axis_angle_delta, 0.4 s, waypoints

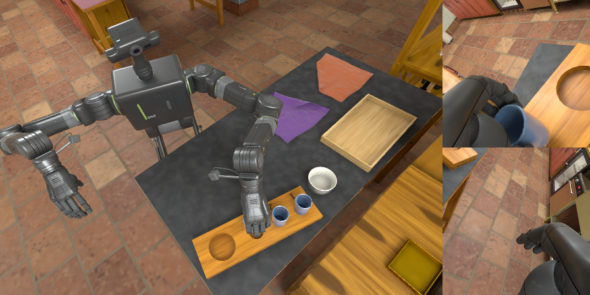R 439 -295 177, 0 0 -100, 97 25 0, 96, tips 15 -12 123, 21 106 124, 4 106 125, -13 107 122, -28 104 102. L 664 212 120, -1 0 -100, -99 17 1, 45, tips 15 -17 124, 22 -76 125, 4 -78 125, -12 -72 121, -28 -74 109. Base. Camera 911 131 892, -58 8 -81, 27 96 -10

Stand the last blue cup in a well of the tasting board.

right position: 0.0 0.0 0.0
left position: 1.4 1.3 -1.8; rotation: 0.21 -0.96 0.19 0.4; gripper: 3.0; thumb: 0.1 -1.9 -0.4; index: -0.1 1.1 -0.2; middle: 0.0 0.9 -0.2; ring: 0.0 0.0 0.0; little: 0.0 0.0 0.0
base: 0.0 0.0 0.0
